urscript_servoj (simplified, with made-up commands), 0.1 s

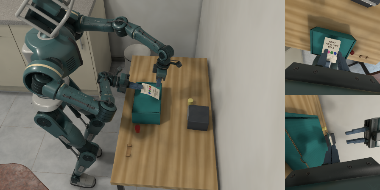R joints 69 14 -109 114 -11 -103 17, 462 0 170, 97 0 -26, 26 -1 97, 0. L joints 97 -7 -108 35 115 -93 40, 560 -4 220, -17 1 -98, 0 -100 -1, 30. Torso joints 420. Base. Camera 605 -1126 1346, -8 67 -74, 100 9 -3
right: servoj([1.1984, 0.2358, -1.9090, 1.9954, -0.1848, -1.8020, 0.2964])
right: rq_move(254)
left: servoj([1.6880, -0.1219, -1.8823, 0.6087, 2.0103, -1.6227, 0.6998])
left: rq_move(185)
set_torso([0.420])
set_base([0.000, 0.000, 0.0000])

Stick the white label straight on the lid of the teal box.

right: servoj([1.1705, 0.2342, -1.9365, 1.9906, -0.2179, -1.8082, 0.3144])
right: rq_move(252)
left: servoj([1.6561, -0.1070, -1.8854, 0.6440, 1.9903, -1.5852, 0.7164])
set_base([0.000, 0.000, -0.0002])
